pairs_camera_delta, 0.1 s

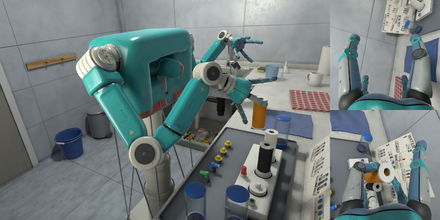R 311 -30 708, 87 36 33, 18 39 -90, 34, tips 0 -24 122, 82 0 119, 0 24 122, -83 0 119. L 448 -318 1143, 40 54 -73, -84 54 -6, 126, tips 0 73 123, 73 0 123, 0 -73 123, -73 0 123. Base. Camera 566, -7 -91 -40

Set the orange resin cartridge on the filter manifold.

R: position x=-18 y=+15 z=-50 rotation rx=-0.2 ry=+3.3 rz=+1.3 grip=-15 thumb thumb_x=+0 thumb_y=+25 thumb_z=-15 index index_x=+3 index_y=+0 index_z=-2 middle middle_x=+0 middle_y=-37 middle_z=-24 ring ring_x=-2 ring_y=+0 ring_z=-1 | L: position x=+0 y=+0 z=+0 | base forward=+0 left=+0 turn_left=+0.0
